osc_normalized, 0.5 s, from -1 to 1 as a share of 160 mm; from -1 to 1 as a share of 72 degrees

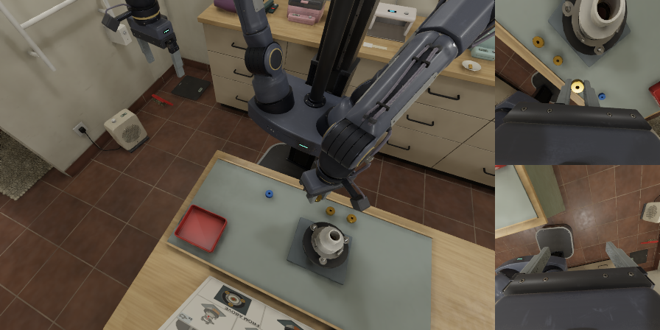R 380 -337 281, 0 0 -100, 0 -100 0, 110. L 422 193 116, 0 0 -100, 80 -61 0, 22. Base. Camera 722 190 662, -43 -32 -84, -57 82 -2

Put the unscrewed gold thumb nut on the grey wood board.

[0.000, 0.000, 0.000, 0.000, 0.000, 0.000, -1.00, -0.090, -0.036, -0.421, 0.002, 0.000, -0.491, 0.70, 0.000, 0.000, 0.000]
